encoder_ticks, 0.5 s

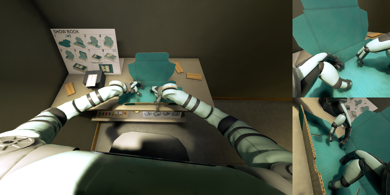R joints 38 26 -54 100 43 -74 53, 443 -14 15, 1 0 -100, 81 58 1, 60, tips 13 3 104, 18 75 105, 4 75 105. L joints 30 42 -48 103 45 -46 78, 465 81 31, -4 -57 -82, -100 7 0, 44, tips 13 -11 105, 18 -68 105, 3 -68 105. Torso joints 273. Base. Head 6 56. Camera 106 7 603, 47 5 -88, 10 -100 -1
2476,2348,1433,3190,2533,1208,2650,60,13,3,104,18,75,105,4,75,105,2385,2523,1504,3219,2560,1527,2934,44,13,-11,105,18,-68,105,3,-68,105,273,0,0,2048,2111,2688

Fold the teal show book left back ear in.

2472,2345,1427,3173,2527,1227,2641,59,14,7,105,18,75,105,4,81,107,2332,2605,1519,3277,2574,1570,2912,45,13,-10,104,18,-67,106,3,-68,105,273,0,0,2048,2111,2688
